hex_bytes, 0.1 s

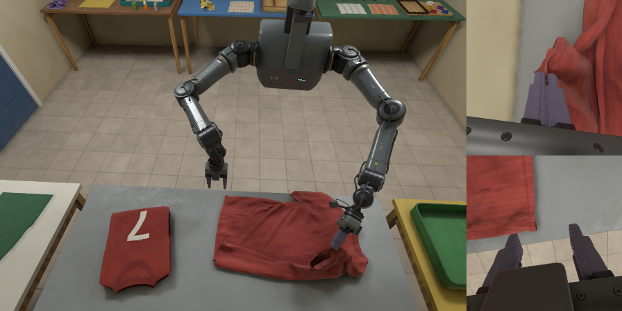R -78 994 663, -1 99 -14, -100 0 6, 60. L 379 967 370, -53 52 -67, 12 83 55, 3. Base. Camera 1937, 0 76 65, 100 0 0

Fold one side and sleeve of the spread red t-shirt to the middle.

8008008008008008005C38188937F17E3819852FFF800800800
